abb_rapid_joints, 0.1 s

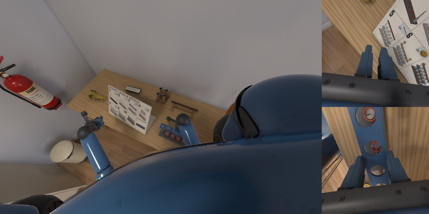R joints 2 -28 131 0 -103 134, 256 -222 969, -1 0 -100, 70 -72 0, 44. L joints 13 -5 109 14 -61 160, 550 276 1013, 70 -6 -71, -8 -100 0, 16. Torso joints 830. Base. Camera 92 -25 1739, 46 -18 -87, -37 -93 0
T_ROB_R: MoveAbsJ [1.7,-28.5,131.3,-0.2,-103.2,133.9], vmax, fine, tool0;
T_ROB_R: g_MoveTo 43.8;
T_ROB_L: MoveAbsJ [13.1,-5.2,109.4,14.1,-61.4,160.4], vmax, fine, tool0;
T_ROB_L: g_MoveTo 15.6;
Set_torso [830.2];
Set_base [0.0,0.0,0.0];

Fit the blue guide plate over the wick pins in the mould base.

T_ROB_R: MoveAbsJ [1.7,-28.9,128.8,-0.2,-100.2,133.9], vmax, fine, tool0;
T_ROB_R: g_MoveTo 33.8;
Set_base [-0.1,0.0,0.0];
